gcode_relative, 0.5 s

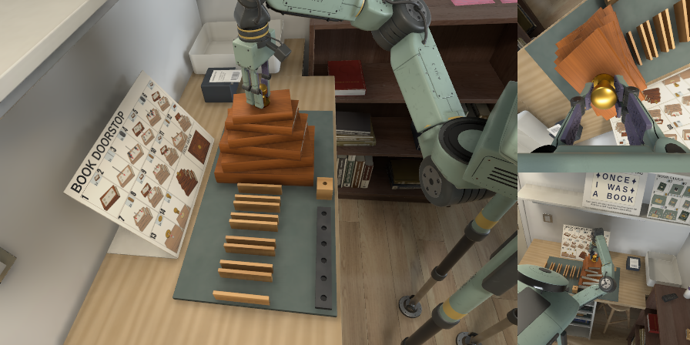R 682 59 1112, 1 0 -100, 1 100 0, 33. Base. Camera 266 550 1570, 45 -48 -76, -80 -59 -10

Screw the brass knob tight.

G91 G1 X-0.1 Y0.1 Z-0.2 A0.4 B0.3 C-57.8 S0.1
